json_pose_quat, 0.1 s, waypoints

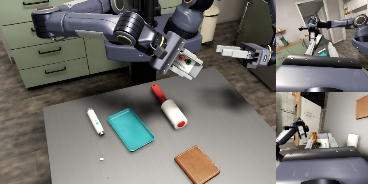R 558 6 243, 21 81 -55, 33 -58 -74, 43. L 514 114 266, -20 -97 10, -91 15 -38, 44. Camera 1110 -258 710, -71 13 -69, 17 99 1
{"right": {"position": [0.558, 0.006, 0.243], "rotation": [0.444, -0.874, -0.100, -0.171], "gripper": 0.043}, "left": {"position": [0.514, 0.114, 0.266], "rotation": [0.473, 0.316, -0.594, 0.570], "gripper": 0.044}}

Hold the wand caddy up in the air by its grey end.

{"right": {"position": [0.532, 0.025, 0.266], "rotation": [0.516, -0.832, -0.166, -0.116], "gripper": 0.034}, "left": {"position": [0.521, 0.113, 0.266], "rotation": [0.475, 0.265, -0.600, 0.587]}}
